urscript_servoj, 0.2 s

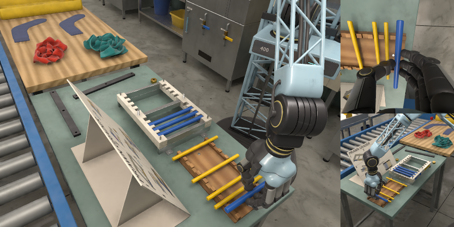R joints 2 49 23 93 -28 45 -35, 757 161 833, -2 -5 -100, 34 94 -5, 8, tips 0 -16 175, 30 16 177, 0 16 177, -30 15 178. Torso joints 482. Base. Camera 1230 181 1415, -65 -43 -63, -59 81 5
servoj([0.0389, 0.8560, 0.4089, 1.6281, -0.4957, 0.7940, -0.6158])
rq_move(241)
set_thumb([0.000, -0.016, 0.175])
set_index([0.030, 0.016, 0.177])
set_middle([0.000, 0.016, 0.177])
set_ring([-0.030, 0.015, 0.178])
set_torso([0.482])
set_base([0.000, 0.000, 0.0000])

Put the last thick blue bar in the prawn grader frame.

servoj([0.0817, 0.7978, 0.4332, 1.6554, -0.4778, 0.8282, -0.6476])
rq_move(255)
set_thumb([0.000, 0.003, 0.166])
set_index([0.030, 0.005, 0.173])
set_middle([0.000, 0.005, 0.173])
set_ring([-0.030, 0.004, 0.173])
